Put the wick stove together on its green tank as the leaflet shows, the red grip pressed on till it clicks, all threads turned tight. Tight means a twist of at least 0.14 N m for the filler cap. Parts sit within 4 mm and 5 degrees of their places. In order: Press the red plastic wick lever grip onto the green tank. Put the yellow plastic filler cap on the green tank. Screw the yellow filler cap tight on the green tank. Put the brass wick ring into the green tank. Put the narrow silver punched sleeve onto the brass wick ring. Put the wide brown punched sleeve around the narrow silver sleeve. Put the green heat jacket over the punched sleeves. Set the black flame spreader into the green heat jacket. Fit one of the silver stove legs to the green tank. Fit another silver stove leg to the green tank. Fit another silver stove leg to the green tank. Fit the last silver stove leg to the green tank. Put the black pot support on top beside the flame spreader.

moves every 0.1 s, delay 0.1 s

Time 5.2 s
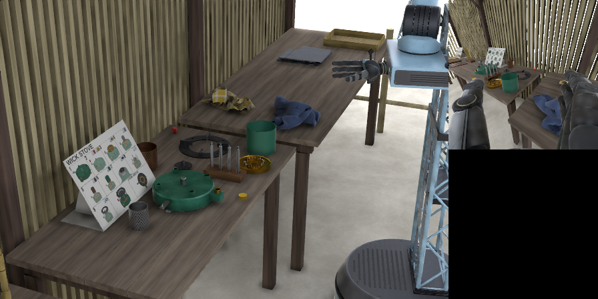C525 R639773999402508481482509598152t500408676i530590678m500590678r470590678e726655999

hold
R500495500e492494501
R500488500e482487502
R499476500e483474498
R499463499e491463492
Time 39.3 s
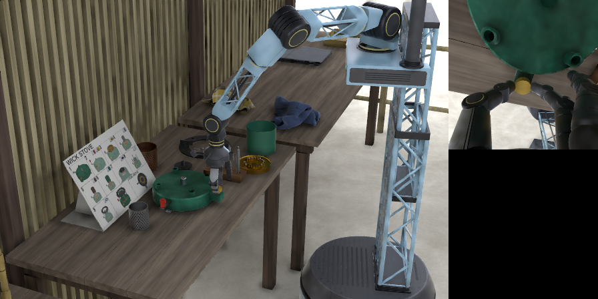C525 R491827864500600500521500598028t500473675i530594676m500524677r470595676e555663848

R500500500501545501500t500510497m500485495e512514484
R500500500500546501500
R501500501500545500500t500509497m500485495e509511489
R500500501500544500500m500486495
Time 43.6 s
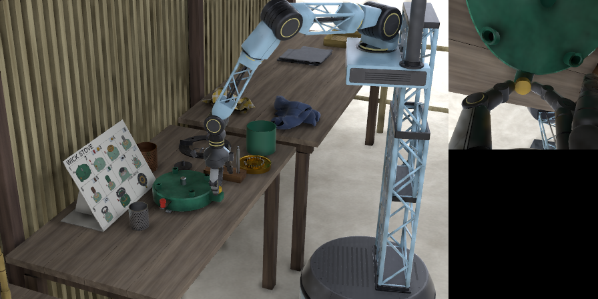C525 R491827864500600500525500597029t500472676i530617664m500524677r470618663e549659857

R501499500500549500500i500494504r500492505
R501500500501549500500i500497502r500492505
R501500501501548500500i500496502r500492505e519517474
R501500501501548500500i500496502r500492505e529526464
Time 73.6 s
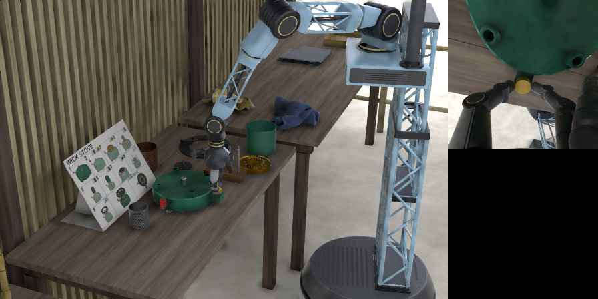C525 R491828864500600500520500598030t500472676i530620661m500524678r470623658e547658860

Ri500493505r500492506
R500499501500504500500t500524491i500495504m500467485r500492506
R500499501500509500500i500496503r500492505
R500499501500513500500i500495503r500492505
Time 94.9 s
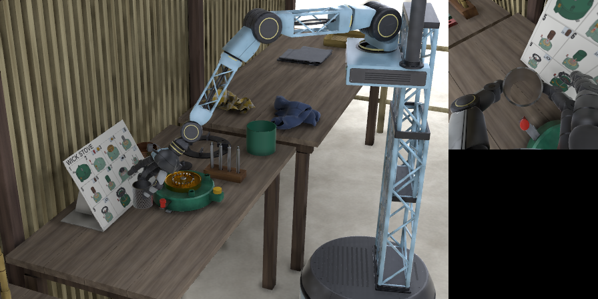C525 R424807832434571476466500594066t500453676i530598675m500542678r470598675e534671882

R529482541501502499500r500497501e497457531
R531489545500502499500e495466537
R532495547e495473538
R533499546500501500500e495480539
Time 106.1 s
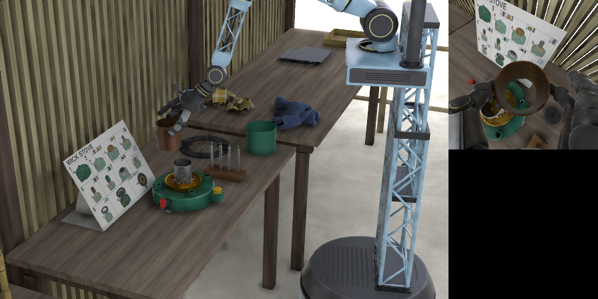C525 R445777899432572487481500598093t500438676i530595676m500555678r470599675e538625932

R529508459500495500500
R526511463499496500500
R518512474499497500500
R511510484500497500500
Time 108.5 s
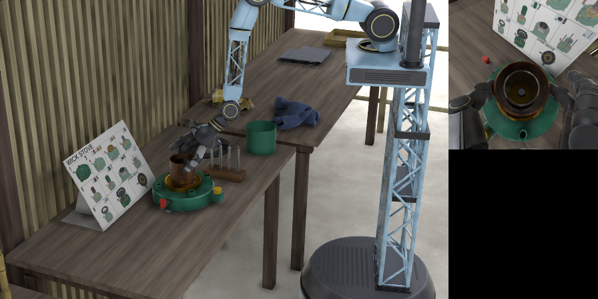C525 R458807880433572481472500596093t500438676i530595676m500555678r470599675e529648920

hold
Rt500509500m500486499
R500499500t500501500m500500501
Rt500499500m500501500
hold
Rt500499500m500500499
Rt500498500i500502499m500501500r500502499
Rt500494501i500504498m500505500r500503498
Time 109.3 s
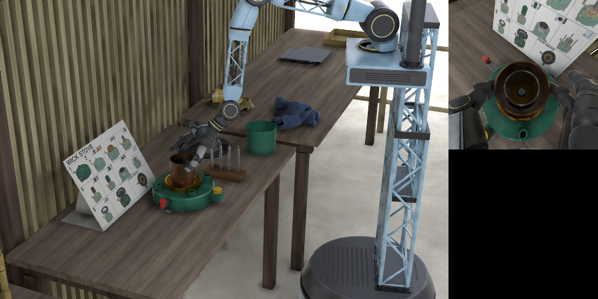C525 R458807880433572481472500596097t500436676i530595676m500557678r470599675e529648920

Rt500487501i500516492m500513500r500514491
Rt500484500i500520489m500516500r500514491
Ri500516490r500516489
R500499500i500515489r500513490
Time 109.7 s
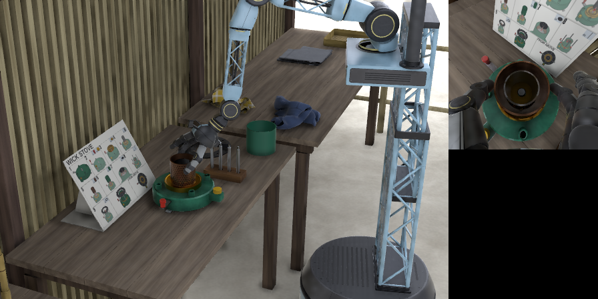C525 R458807880433572481472500596119t500426677i530608669m500568678r470610669e529648921

R500495500i500510492r500510492
R501489501t500500499i500508494r500507494
R504480505500501500500t500502500i500504497
R509474511500502499500t500499500m500504500
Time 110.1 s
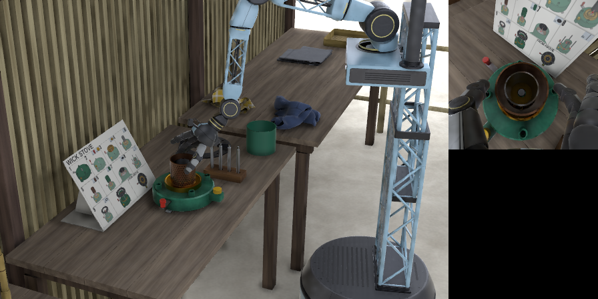C525 R458805880433572481472500596132t500419676i530623659m500574678r470623659e530646921

R518475522500503499500t500494500m500507500
R526483532500504498500t500495501m500510500e508475516
R532491539500506498500t500490500i500501499m500511500e507481519
R533495541500506498500e506486521
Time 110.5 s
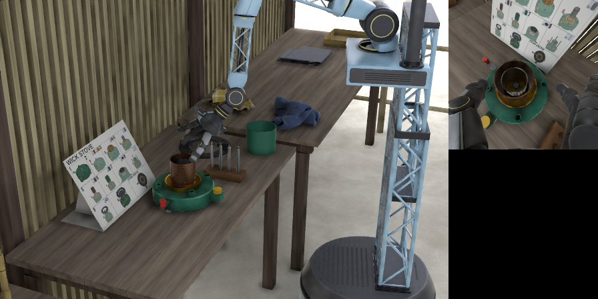C525 R465795889434573484477500597142t500416676i530624658m500581678r470624657e533635925

R534497542500506498500t500495500e505489523
R533497543500506498500t500499500e505490524
R534498543500506498500e505492525
R534498542500506498500i500502498
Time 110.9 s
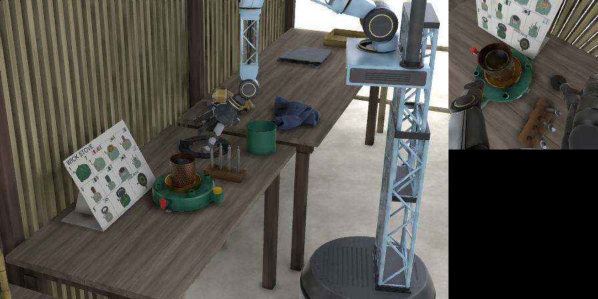C525 R479793906434575489485501599152t500409676i530623658m500588678r470624657e536629935

R534498542500507498500
R534499542500507498500
R534500541500506498500
R534500541500506498500e506498526
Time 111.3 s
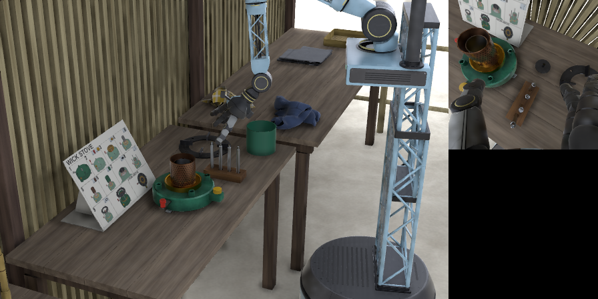C525 R494793924435576496495502600152t500409676i530623659m500588678r470624657e538626946

R533501542500506498500e506499525
R533503542500506498500
R534505542500507498500
R534507542501507499500
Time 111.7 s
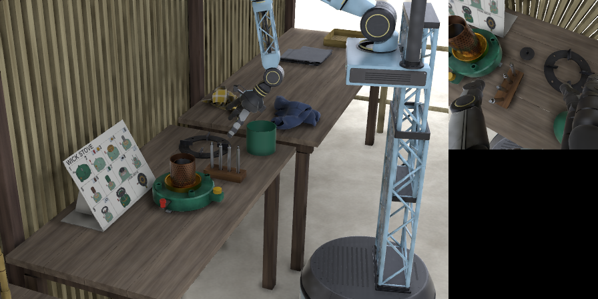C525 R508793941437578501503502600152t500409676i530623659m500588678r470624657e541626958

R533509541501506498500
R533511540500506498500
R532512541500506498500e507514533
R533513541500506498500e507515531
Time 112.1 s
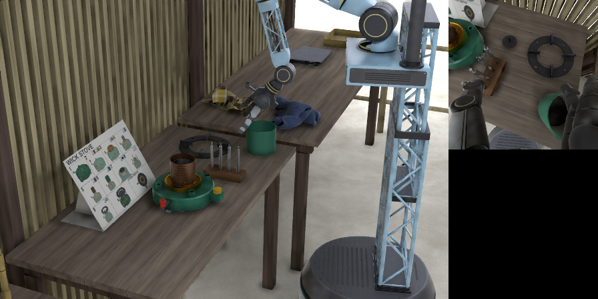C525 R522797959440579507513501599152t500409676i530623659m500588678r470624657e544630972

R533515540500507498500e508517532
R532516539500507498500e510518534
R531516538500506498500e511519533
R529515536500505499500e511517531
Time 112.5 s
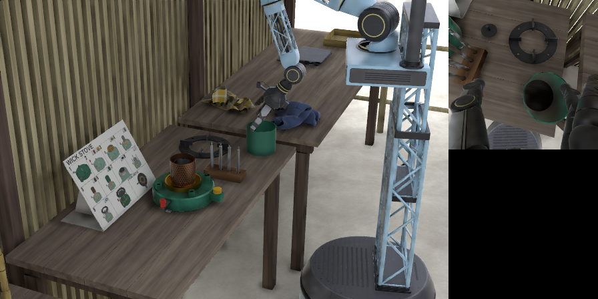C525 R536803976443581512522501598152t500409676i530623659m500588678r470624657e548637986

R522512526500504499500
R514508517500503499500
R506503508
hold
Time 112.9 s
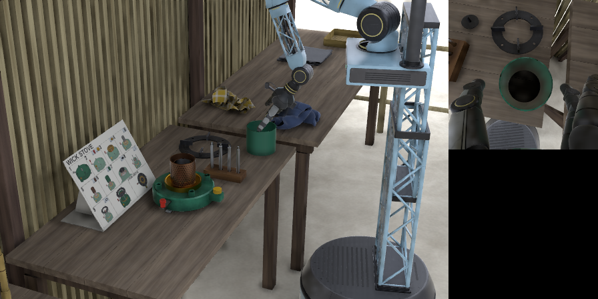C525 R546808988445582515528501596152t500409676i530623659m500588678r470624657e552643996

hold
hold
hold
R498503501501501500500
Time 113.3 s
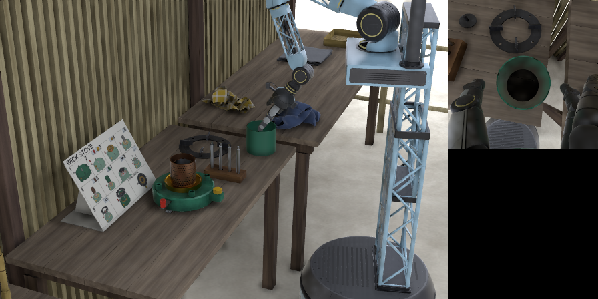C525 R546808988445582515528501596152t500409676i530623659m500588678r470624657e552643997

R496507502
R492513502
R490517503
R493520502
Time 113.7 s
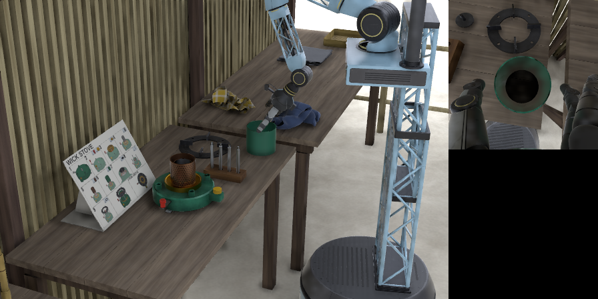C525 R544811989445582517529500596152t500409676i530623659m500588678r470624657e551645997

R496519501
R499514501
R500509501
hold
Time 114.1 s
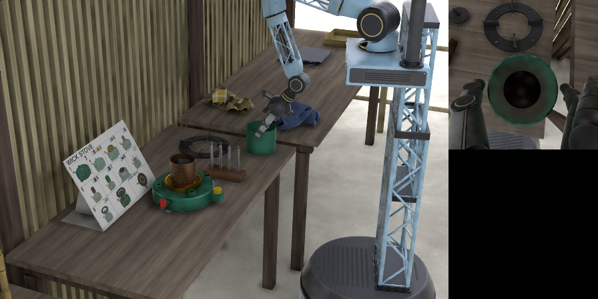C525 R542819990445582517529500596152t500409676i530623659m500588678r470624657e549653998

R500501499
hold
Rt500503500i500502498m500497500
Rt500507500m500493500
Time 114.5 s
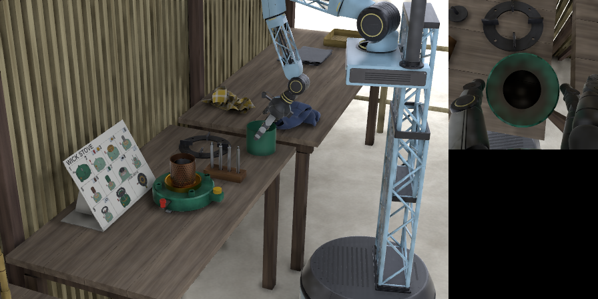C525 R542820990445582517529500596152t500409676i530623659m500588678r470624657e549654998

Rt500509500m500491500
Rt500511499m500490499
Rt500509499m500490499
Rt500508500m500489500
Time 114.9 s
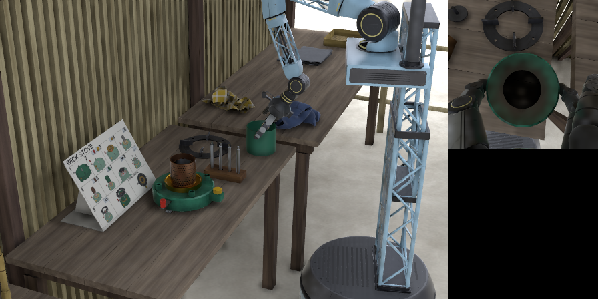C525 R542820990445582517529500596134t500420676i530622660m500577678r470624657e549654998

Rt500500501m500499501
Rt500501502i500501499m500490502r500497503
Rt500508503i500497502m500479503r500493506
Rt500514503i500493505m500473502
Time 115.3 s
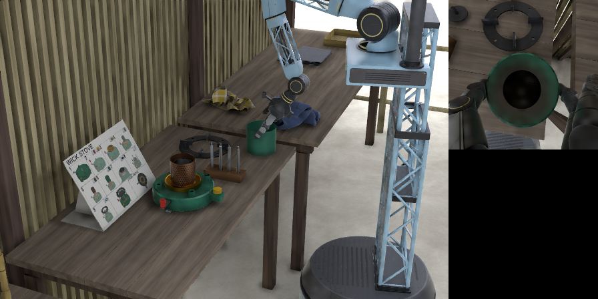C525 R542820990445582517529500596131t500420677i530621660m500574678r470624658e549654998

Ri500492506m500475502r500492506
Rt500518502i500495504m500472501r500492506
Ri500498501r500492506
Rr500492505
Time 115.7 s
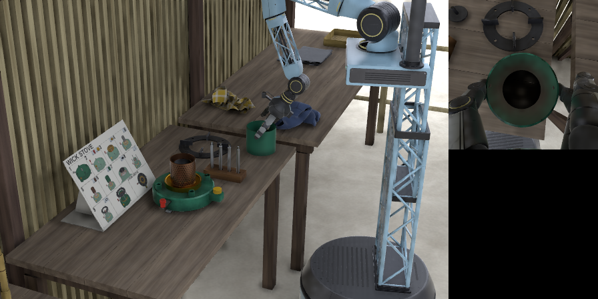C525 R542820990445582517529500596128t500422677i530609670m500573678r470614666e549654998

Rt500516502i500499500r500492505
R500497500i500495503r500492505
R500492500i500493504r500492505
R498482497500499500500i500493504r500493504e500480492
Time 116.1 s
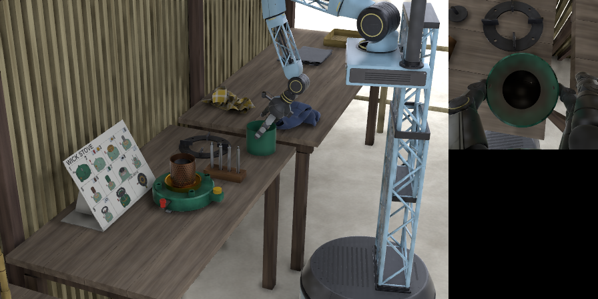C525 R542819990445582517529500596128t500422676i530607671m500573678r470605672e549654998

R494470491500498500500
R488460484500497500500i500496502
R483457478500496500500t500516503i500496502r500498501
R479458474500495500500
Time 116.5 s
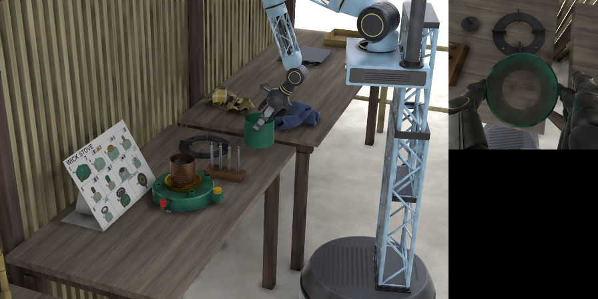C525 R539806985445582515526500597128t500421676i530600674m500572678r470599675e550641993

R477460471500495500500
R477460469500495500500t500518503i500498501m500474501r500498500e506455464
R477461470500494500500e508456463
R476464468500494500500
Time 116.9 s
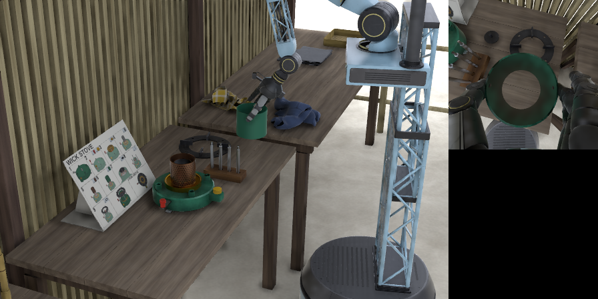C525 R529790973444582511519499598128t500421676i530598675m500572678r470597676e551622979

R474468466500494500500i500499500r500498501
R472471464500494500500
R471475462500494500500
R470479461500494500500i500498500
